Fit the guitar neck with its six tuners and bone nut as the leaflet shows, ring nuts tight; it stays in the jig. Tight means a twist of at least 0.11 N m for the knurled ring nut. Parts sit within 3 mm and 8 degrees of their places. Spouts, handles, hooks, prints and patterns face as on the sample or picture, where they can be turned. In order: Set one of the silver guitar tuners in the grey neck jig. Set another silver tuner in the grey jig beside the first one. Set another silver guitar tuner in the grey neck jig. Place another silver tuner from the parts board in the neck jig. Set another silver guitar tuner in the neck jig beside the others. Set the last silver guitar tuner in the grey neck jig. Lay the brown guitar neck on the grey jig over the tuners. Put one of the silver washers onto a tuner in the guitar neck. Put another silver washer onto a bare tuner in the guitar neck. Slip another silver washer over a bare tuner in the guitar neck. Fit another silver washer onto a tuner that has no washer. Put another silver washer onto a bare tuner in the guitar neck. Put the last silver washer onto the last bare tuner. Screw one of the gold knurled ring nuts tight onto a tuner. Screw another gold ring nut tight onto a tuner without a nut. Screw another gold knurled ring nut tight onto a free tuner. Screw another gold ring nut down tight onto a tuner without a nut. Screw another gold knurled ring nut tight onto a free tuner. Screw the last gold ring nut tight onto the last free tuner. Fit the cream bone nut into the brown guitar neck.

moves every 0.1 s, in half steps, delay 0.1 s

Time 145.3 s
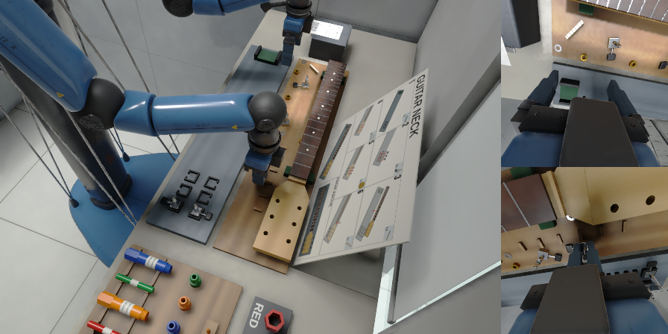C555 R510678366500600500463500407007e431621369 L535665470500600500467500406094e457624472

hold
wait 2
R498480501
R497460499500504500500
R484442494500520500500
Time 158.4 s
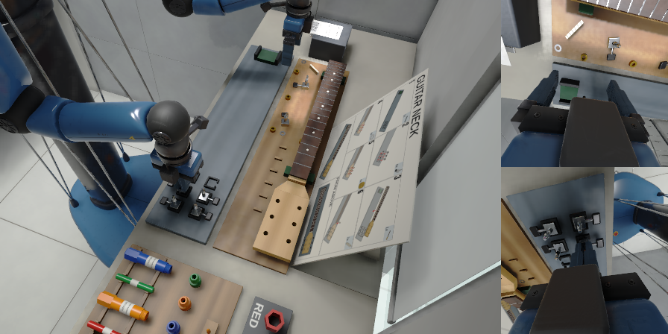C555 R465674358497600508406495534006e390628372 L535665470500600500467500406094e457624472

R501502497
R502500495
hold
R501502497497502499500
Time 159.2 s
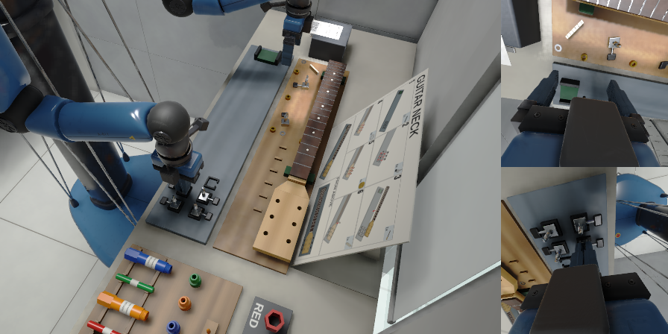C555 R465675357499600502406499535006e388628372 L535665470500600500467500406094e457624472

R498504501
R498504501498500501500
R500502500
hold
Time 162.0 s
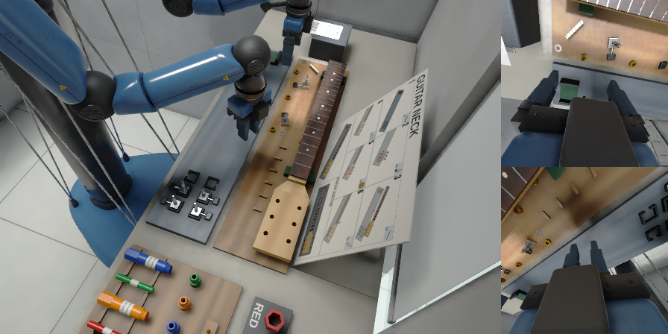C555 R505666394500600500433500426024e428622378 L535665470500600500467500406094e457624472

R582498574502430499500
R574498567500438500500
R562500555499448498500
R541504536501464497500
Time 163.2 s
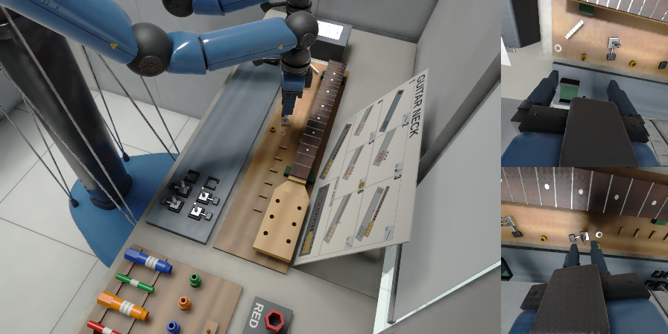C555 R529667415499600500495500400024e453605390 L535665470500600500467500406094e457624472

R502512499500498500500
R502526499
R500538500
R500544500
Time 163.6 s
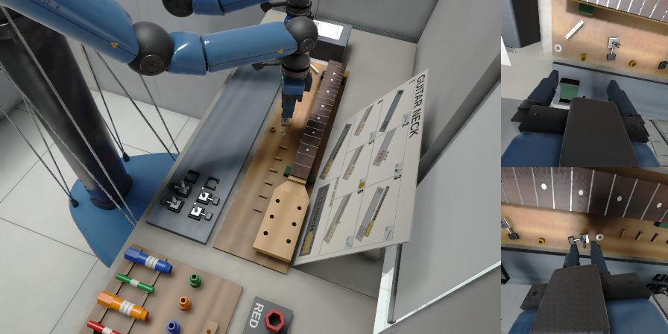C555 R529671415499600500496500400024e454604390 L535665470500600500467500406094e457624472

R500536500
R500522500
R500510500
hold
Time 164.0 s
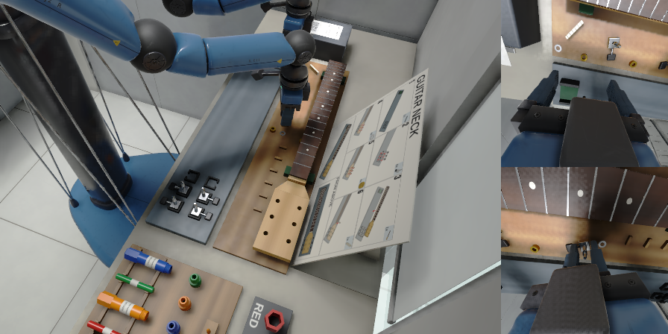C555 R529678415499600500496500400024e455603390 L535665470500600500467500406094e457624472

hold
R500498500500500500476
hold
R500500500
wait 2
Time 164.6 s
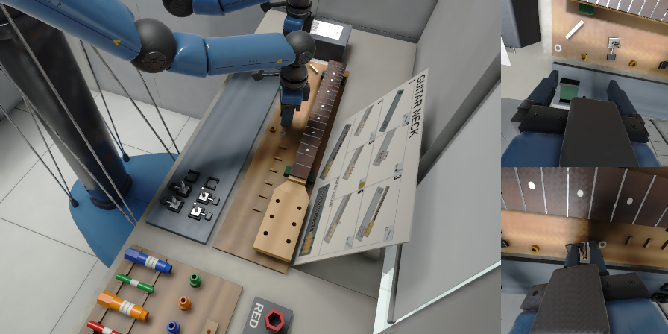C555 R529678415499600500496500400015e455603390 L535665470500600500467500406094e457624472

hold
hold
hold
R500482500
R497462499500502500500
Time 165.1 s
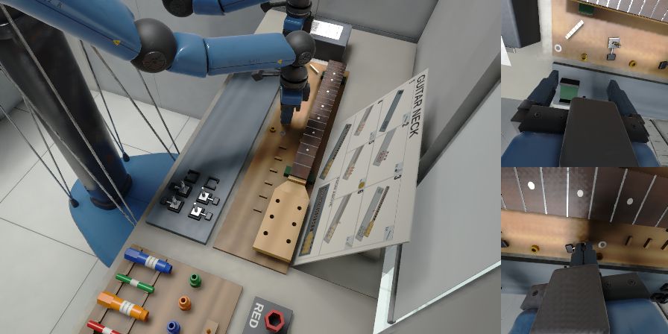C555 R529678415499600500496500400006e455603390 L535665470500600500467500406094e457624472

R489444490500510500500
R477436475500524500500
R458448454500548500500
R440468434500568500500
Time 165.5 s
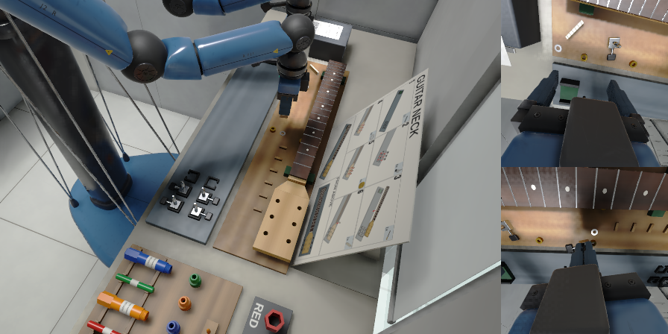C555 R526666411500600500482501402006e450608388 L535665470500600500467500406094e457624472

R426486420501580502500
R420496416499588503500
R419500414499590503500
R421502414498590501500
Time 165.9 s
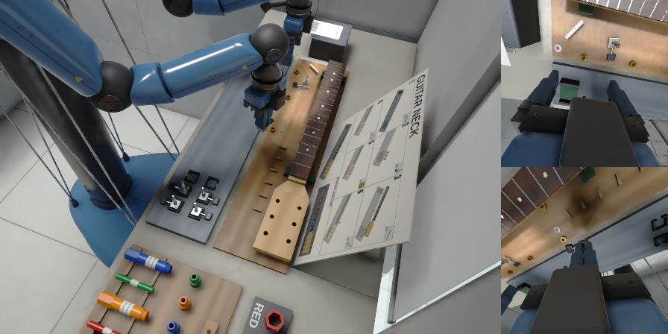C555 R507663392500600501423501436006e430621377 L535665470500600500467500406094e457624472

R421502413498590501500
R421502413500590500500
R422502415501590502500
R426506420499584503500
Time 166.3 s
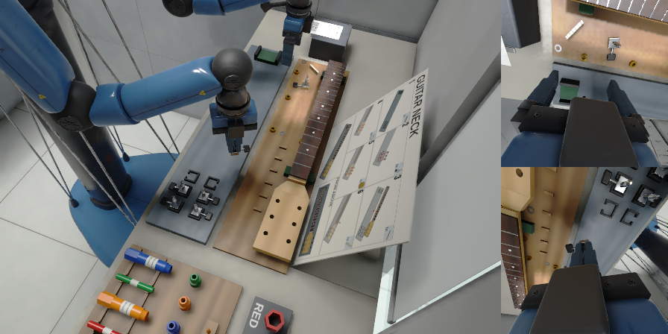C555 R492663375501600501400501491006e417625372 L535665470500600500467500406094e457624472

R442520439498564501500
R461534461498542501500
R482538480498522501500
R495534494
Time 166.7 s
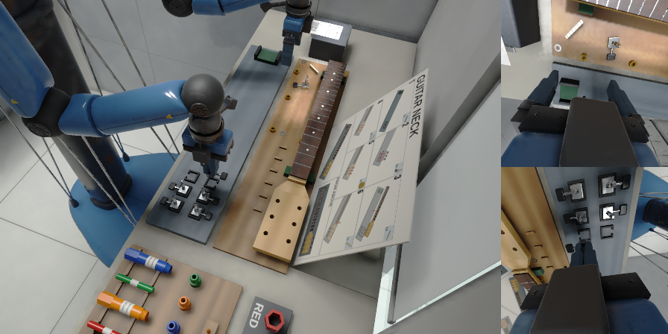C555 R481668363500600500406500533006e404628370 L535665470500600500467500406094e457624472

R500520500
hold
R500500500
hold
hold
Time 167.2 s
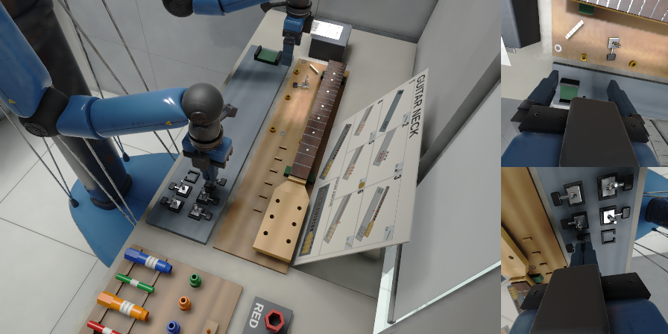C555 R481672363500600500406500535006e403628370 L535665470500600500467500406094e457624472

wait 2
R500504500496502497500
R500510500491502495500
R500510500488502494500
R500510500491500495500
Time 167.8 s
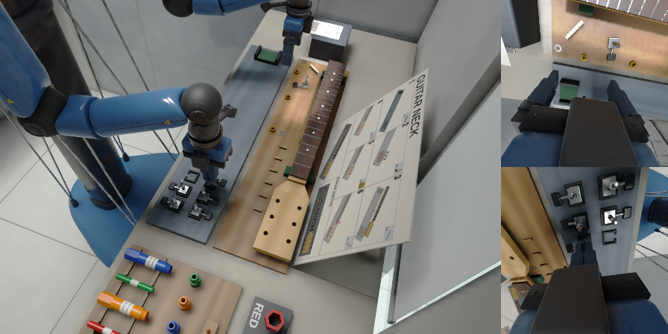C555 R481673363502600497406503535006e402628370 L535665470500600500467500406094e457624472

R500508500
R498506501
R499502503
R498500505
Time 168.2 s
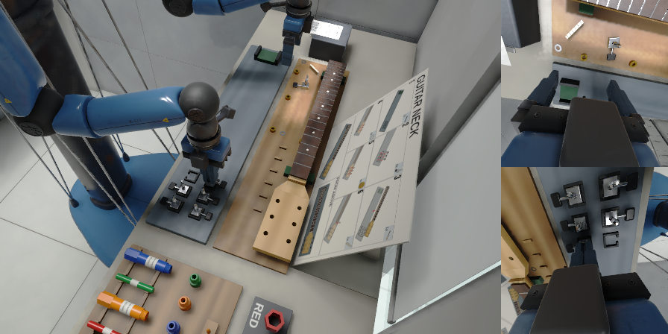C555 R481675363504600493407506535006e400628371 L535665470500600500467500406094e457624472

hold
R498502501503500501500
R500504500508500503500
R499504498510500506500
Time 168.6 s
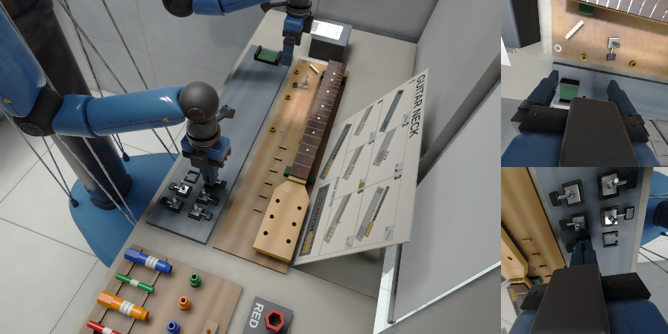C555 R481675364504600493407506535006e400628371 L535665470500600500467500406094e457624472

R501504497509500505500
R501506497506500504500
R499506498
hold
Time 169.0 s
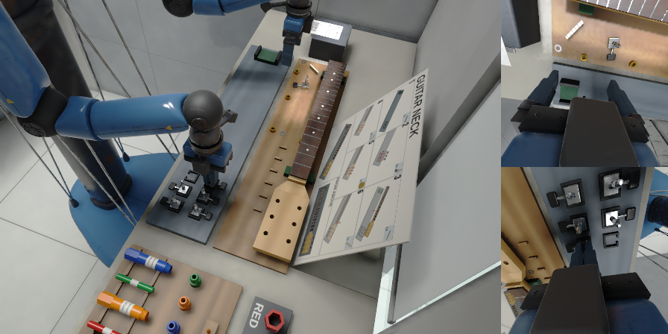C555 R481676363500600500407500535006e402628370 L535665470500600500467500406094e457624472

hold
R500500500
hold
hold
R500500500500500500518
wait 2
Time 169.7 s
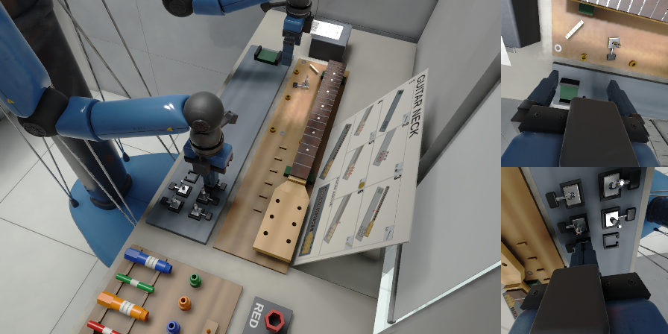C555 R481677363500600500407500536006e402628370 L535665470500600500467500406094e457624472

hold
hold
hold
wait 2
R498484496 L507500488500496500460
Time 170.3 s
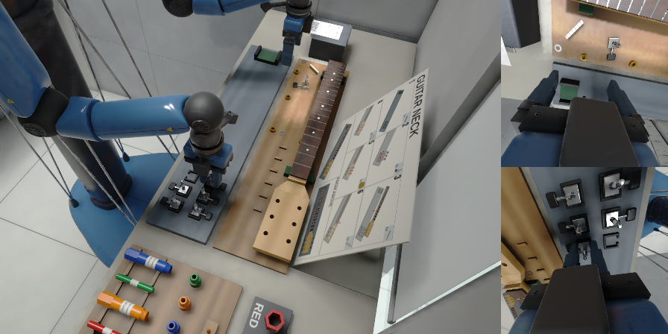C555 R481677363500600500407500536024e402628370 L535665470500600500467500406094e457624472

R495466489 L518500474500490500460
R485456467502498499500 L533498453500482500460
R470458441500494500500 L543500437500476500500
R458472420500492500500 L541502438500478500460
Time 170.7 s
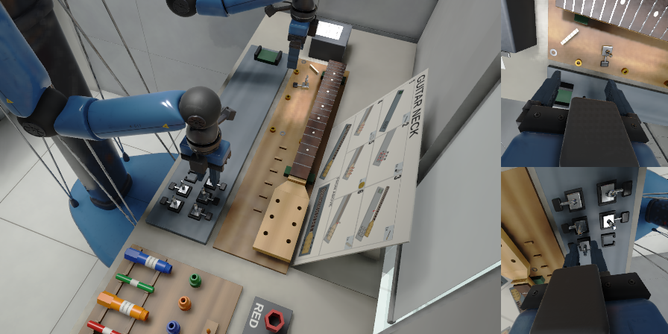C555 R479670360500600500406500535024e402628370 L539665464500600500474500403079e461623470

R453486410500492500500 L535504448500482500460
R449494402498492501500 L520506468500488500500
R448498401498492501500 L507510488
R448498401498492501500 L502508499499498498500
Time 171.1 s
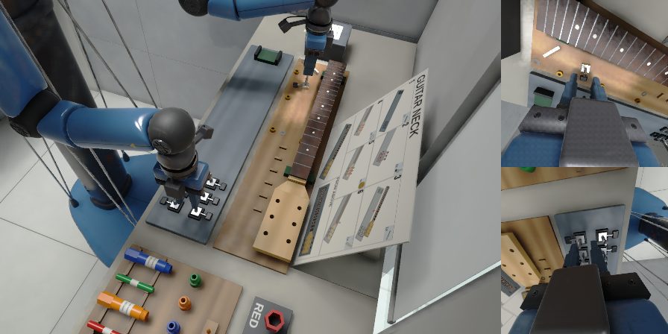C555 R469666340501600501404500529024e398628370 L546666453499600501488501401024e469620466

R448500401498492501500
R449500398498492501500
R449500398498492501500
R449500402498492501500
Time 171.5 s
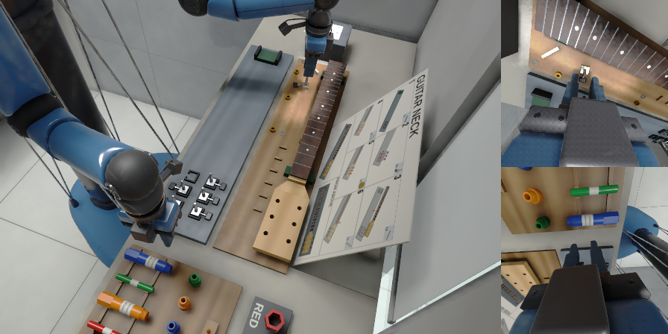C555 R458666318501600501403501523024e399628368 L547667453500600500489500401024e469620466

R455500411498492501500
R466500432
R478500458499496503500
R491500480
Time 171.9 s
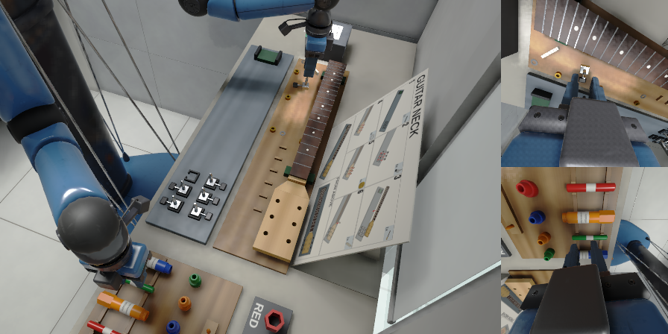C555 R448666300501600501402501518024e402627362 L547667453500600500489500401024e469620466

R497500495
hold
hold
L500512500
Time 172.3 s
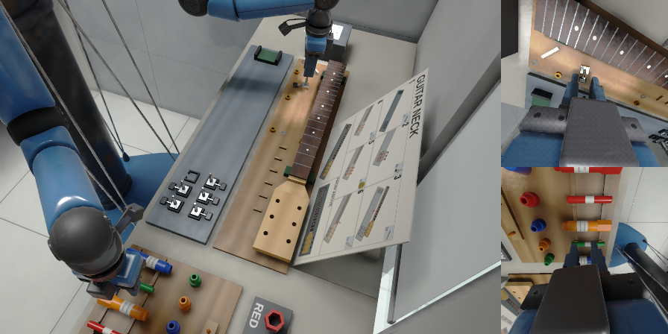C555 R447666297500600501401500517024e403627360 L547667453500600500489500401024e469620466

L499526498
L497538499
L498544501
L498536501
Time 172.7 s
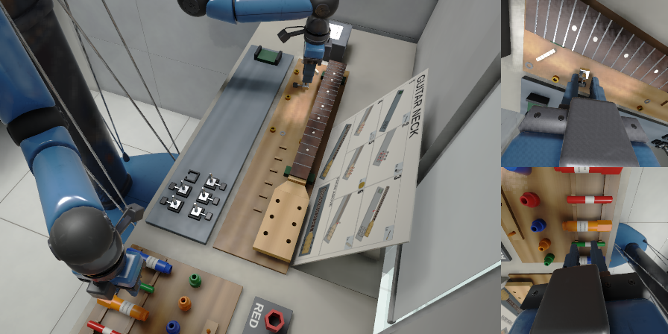C555 R447666297500600500401500517024e403627360 L546674453500600500489500401024e468620466

L500520500
L500508500
L500502500
hold
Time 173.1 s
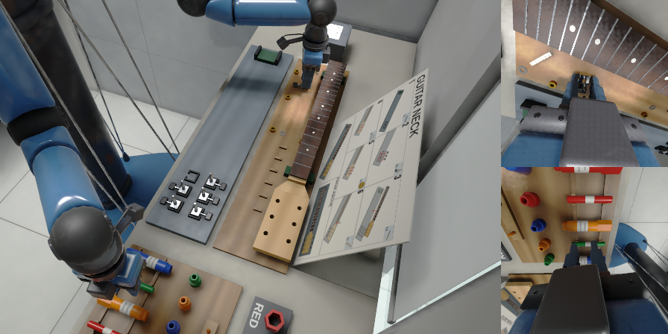C555 R447666297500600500401500517024e403627360 L546678453500600500489500401024e468620466

hold
L500498500500500500476
hold
hold
L500500500
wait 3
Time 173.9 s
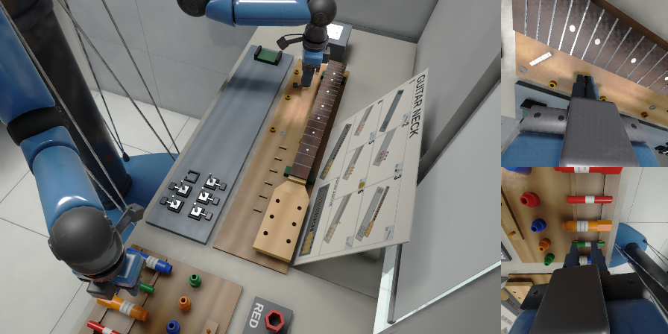C555 R447666297500600500401500517024e403627360 L546678453500600500489500401007e468620466

hold
L500480500
L497460499
L487444486500502500500
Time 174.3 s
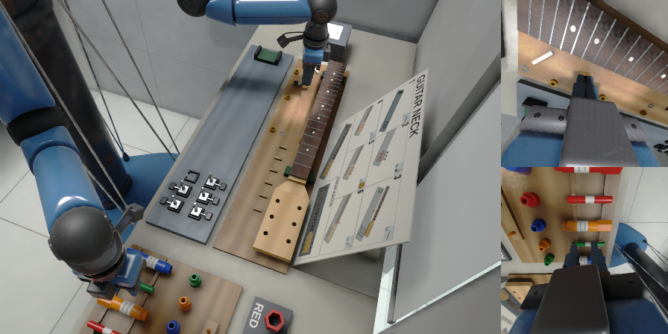C555 R447666297500600500401500517024e403627360 L547675453500600500489500401006e468620466

L473438471
L454448449499504503500
L436468431499506503500
L426486420500508500500
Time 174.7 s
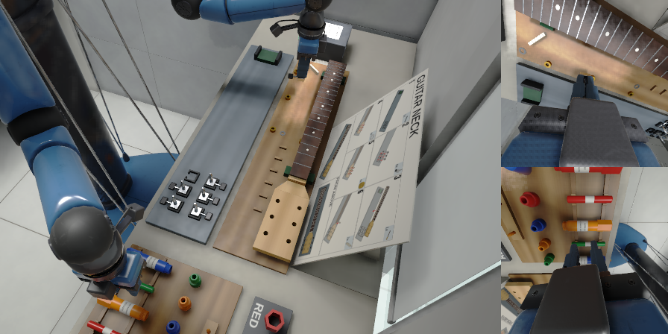C555 R447666297500600500401500517024e403627360 L539664444500600500486500401006e465621464

L421496413500508500500
L418500413498506501500
L418500413498506501500
L420502412498508501500
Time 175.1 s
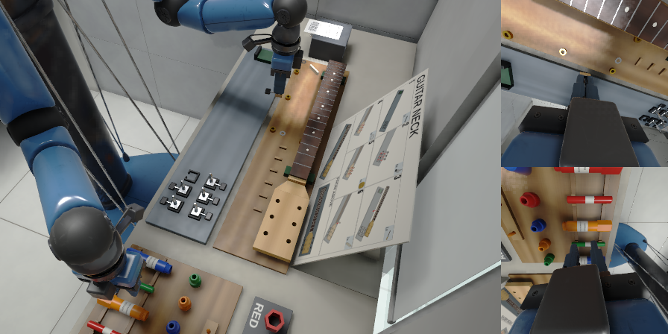C555 R447666297500600500401500517024e403627360 L521663425500600500481500402006e454625461

L420502412499508503500
L419500410499506503500
L419500410500506500500
L419500410500508500500
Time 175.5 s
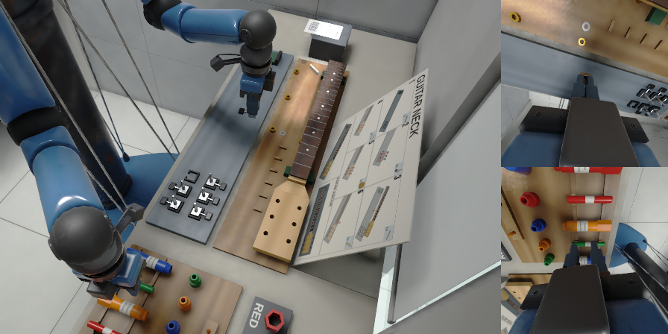C555 R447666297500600500401500517024e403627360 L501663403500600501475501403006e447625457

L420500412498508501500
L420500412498506501500
L419500410498506501500
L420502412498508501500
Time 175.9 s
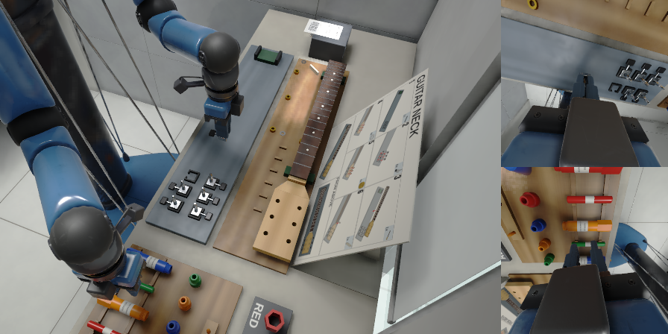C555 R447666297500600500401500517024e403627360 L486663386500600501470501404006e445625452

L424504414498508501500
L439516432
L457530452499502503500
L479538475
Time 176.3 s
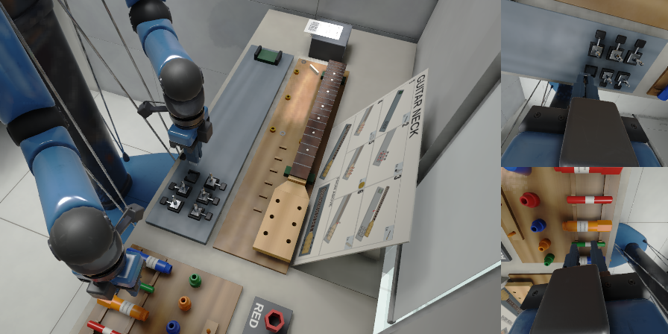C555 R447666297500600500401500517024e403627360 L471665370500600500466500406006e443623444

L494536492498502501500
L502522499
hold
hold
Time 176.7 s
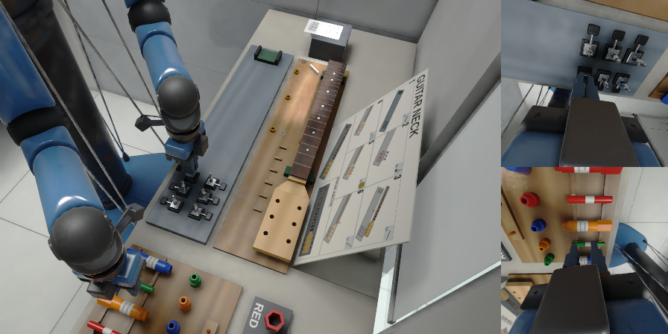C555 R447666297500600500401500517024e403627360 L469672368499600500465499406006e442622442

hold
hold
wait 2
L498506501505498502500
L498512501511496504500
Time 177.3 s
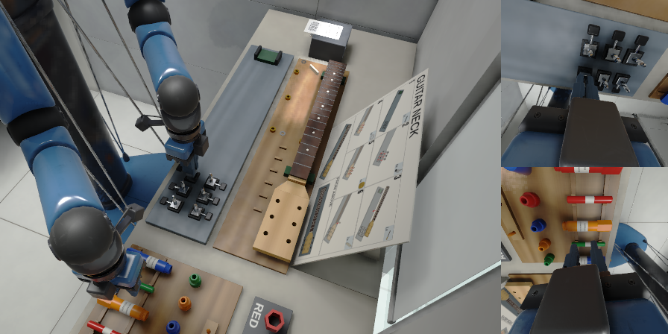C555 R447666297500600500401500517024e403627360 L469672368499600500465500406006e442622442

L498510501511498504500
L500508500509500505500
L500508500
L500504500
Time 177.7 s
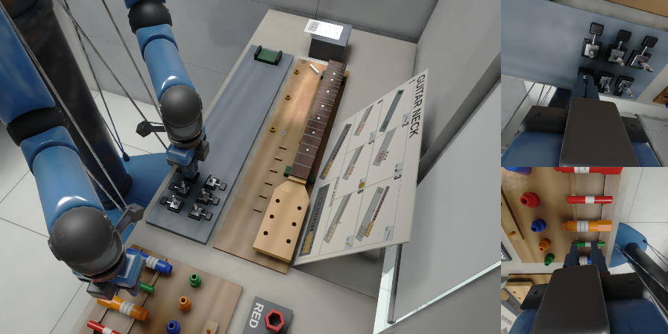C555 R447666297500600500401500517024e403627360 L469674368496600507467506406006e444621439

L501502497
L502502495
L503504496499500498500
L501502497496500497500
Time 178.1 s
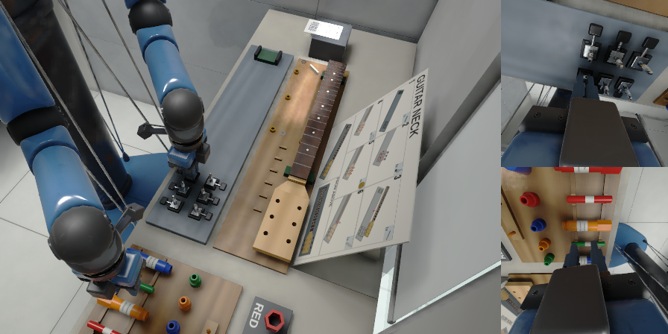C555 R447666297500600500401500517024e403627360 L469675367496600508467506406006e444620438

L500502500492500497500
L500504500489500496500
L498506501491500495500
L498506501494500496500
